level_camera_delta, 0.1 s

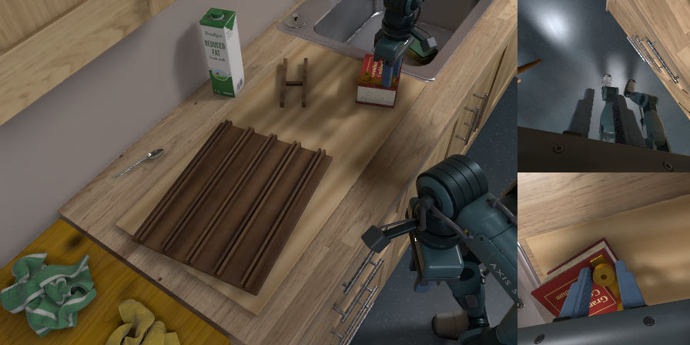R 249 780 941, 0 100 0, -60 0 -80, 30. L 181 673 359, -1 100 0, 1 0 100, 24. Base. Camera 878, -6 76 65, 100 8 0

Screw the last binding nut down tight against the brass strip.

R500500500500445500500 L500500500 B500500500
